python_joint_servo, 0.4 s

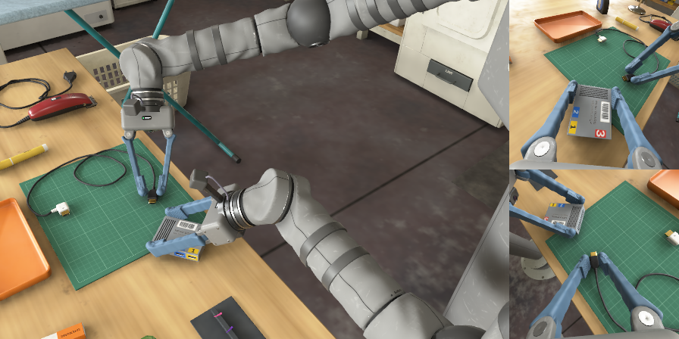R joints 52 29 -50 42 -116 95 -125, 627 -238 20, -4 62 -79, 100 7 0, 17. L joints 22 -1 -57 82 -6 -64 -110, 585 -125 22, 79 -23 -56, -27 -96 1, 69. Camera 446 449 676, -2 -75 -66, -100 2 2
right.servo_j([0.908, 0.503, -0.870, 0.737, -2.016, 1.659, -2.181])
right.gripper.move(0.017)
left.servo_j([0.391, -0.023, -0.993, 1.426, -0.099, -1.116, -1.914])
left.gripper.move(0.069)

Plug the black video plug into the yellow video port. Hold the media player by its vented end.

right.servo_j([0.893, 0.541, -0.863, 0.834, -2.015, 1.669, -2.120])
right.gripper.move(0.000)
left.servo_j([0.399, -0.013, -0.979, 1.469, -0.052, -1.148, -1.941])
left.gripper.move(0.059)
